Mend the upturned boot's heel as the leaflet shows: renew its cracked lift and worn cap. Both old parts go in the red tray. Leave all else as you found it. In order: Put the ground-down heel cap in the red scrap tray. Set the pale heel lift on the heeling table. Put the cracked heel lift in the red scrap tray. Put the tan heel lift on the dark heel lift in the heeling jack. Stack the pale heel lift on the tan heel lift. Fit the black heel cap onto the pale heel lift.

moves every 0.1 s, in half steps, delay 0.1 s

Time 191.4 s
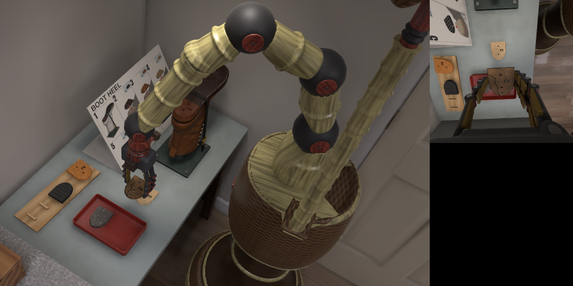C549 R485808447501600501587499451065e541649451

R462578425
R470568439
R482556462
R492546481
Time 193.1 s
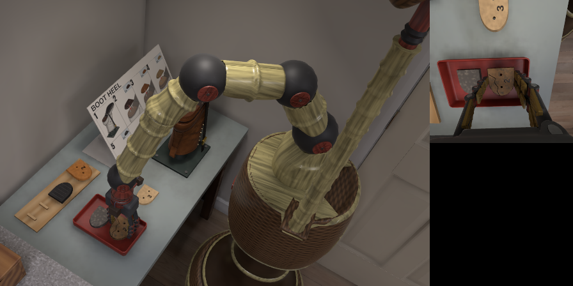C549 R477839432500600501588500452065e523674441

R502512502
hold
hold
R502502500500500500512
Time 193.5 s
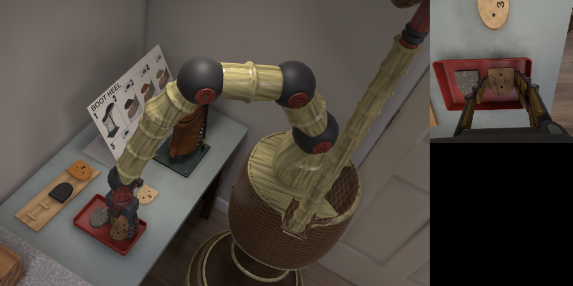C549 R477841432500600500588500452065e523676441

hold
hold
hold
hold
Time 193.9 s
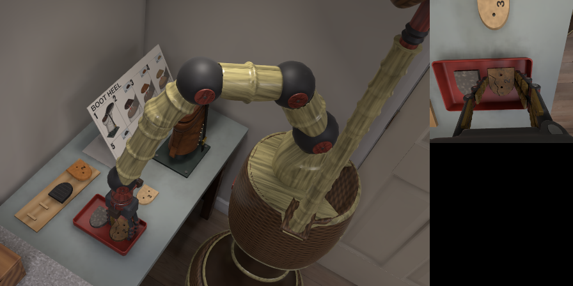C549 R477841432500600500588500452074e522676441

hold
hold
hold
R504484502
R502468502500500500516
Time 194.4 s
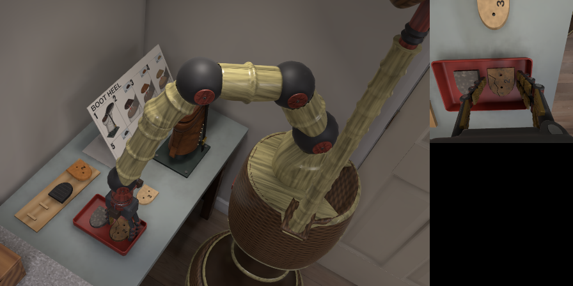C549 R478841432500600500588500452077e523675441

R497442506
R490424517
R468422541500502500500
R447434568
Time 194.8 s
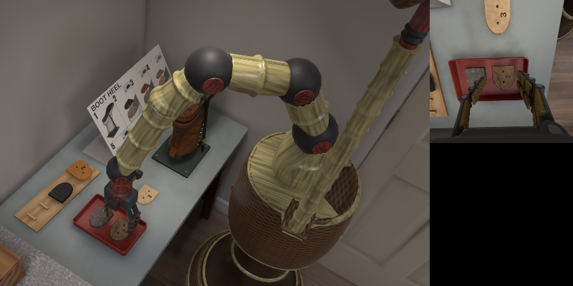C549 R474827436499600500588501452084e527666445

R429460592500506500500
R418482603500510500500
R416496605500512500500
R414496605502512500500
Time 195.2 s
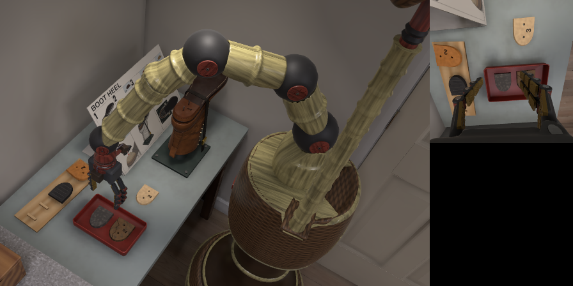C549 R458823456500600499585499447093e522669457

R416496605502514502500
R418496603502514502500
R429500594502510502500
R439506576502508502500
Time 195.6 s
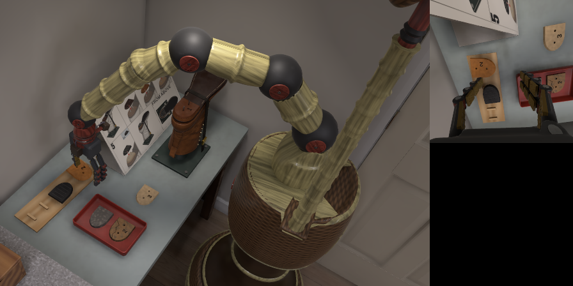C549 R441823477501600500580499440093e515678469

R461520550500506502500
R481530526
R495528511
R500516502
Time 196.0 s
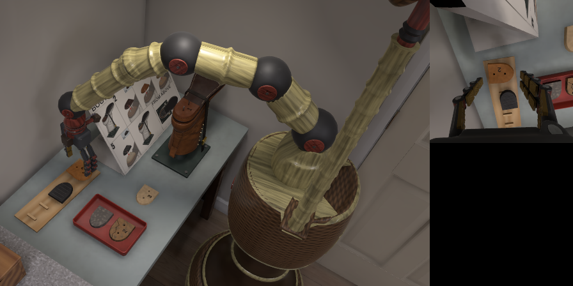C549 R435828485501600500578499437093e512686473

R504506500
R504504500
hold
hold
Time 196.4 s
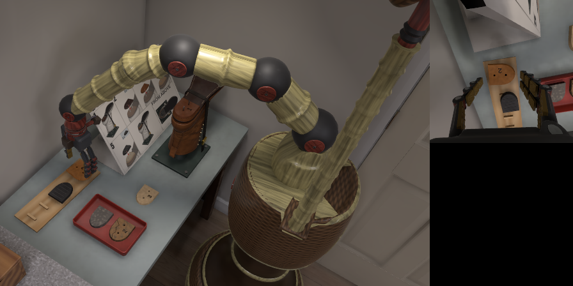C549 R435830485500600500578500437093e511687473

R502498500500500500500
hold
hold
hold
R502496502500506500488
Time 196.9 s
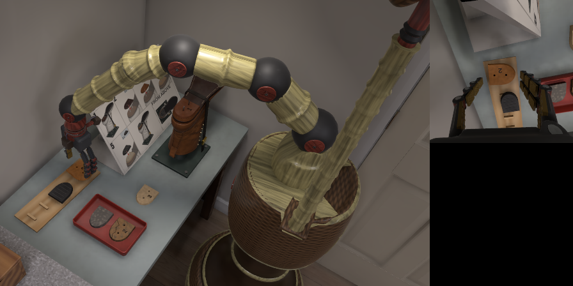C549 R435830485500600501578500437093e511687473

R502496502500516500500
R502496502498530500500
R502496502498542500500
R502496502500556500500
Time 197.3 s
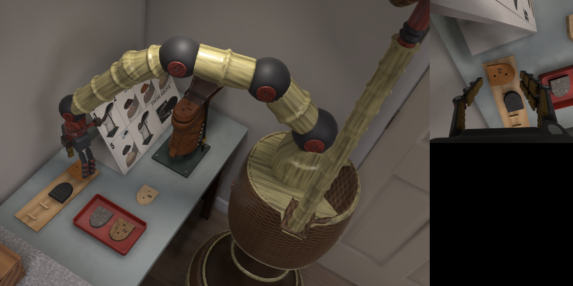C549 R435830485500600500564500423088e511687473

R500494502500566500500
R500494502500570500500
R500494504500570500500
R502496502498572500500
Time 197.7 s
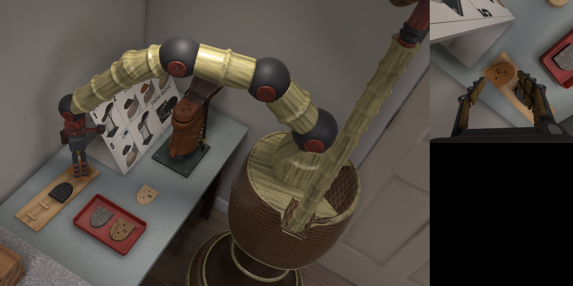C549 R434830485500600500520500402081e511687473

R500496502498572500500
R502496504500572500500
R500496504500570500500
R500496502500562500500
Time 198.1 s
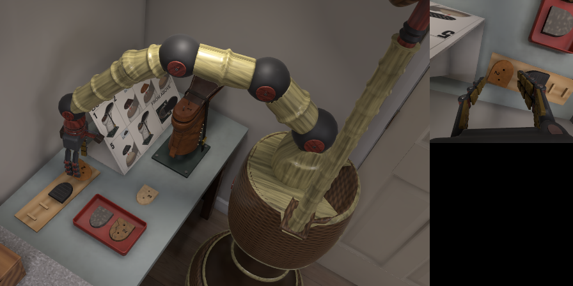C549 R434830486500600500468500405081e511687473

R500496502500552500500
R502496500500540500500
R502494500498528500500
R502494502498518500500
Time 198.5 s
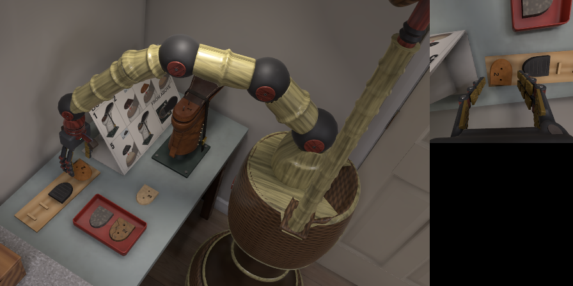C549 R434830486500600500441500419081e511687473

R502496502500510500500
hold
hold
R502494502500500500500
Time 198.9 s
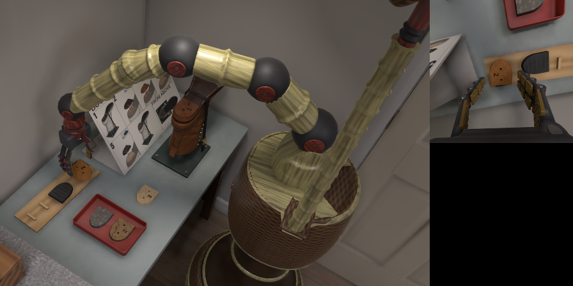C549 R434830486500600500437500422081e511687473

hold
hold
hold
R504508502
R504518502
